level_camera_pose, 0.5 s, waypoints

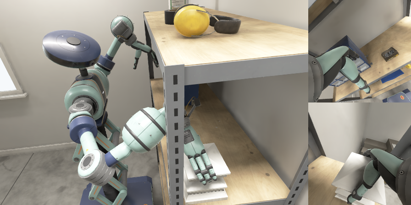R 133 503 435, 40 92 3, 9 -1 -100, 96, tips 16 -27 114, 21 120 114, 4 116 119, -12 123 111. L -69 338 943, 0 100 0, -100 0 -9, 96, tips 15 12 123, 21 -106 124, 4 -106 125, -13 -107 122. Camera 1721, -4 51 86, 100 8 0
R533626359540592503509499400096t500500500i500500500m500500500r500500500 L483585486500600500400500491096t500500500i500500500m500500500r500500500

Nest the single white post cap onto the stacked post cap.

R533630359540592503509499400096t498509504i500490504m500490503r500497502
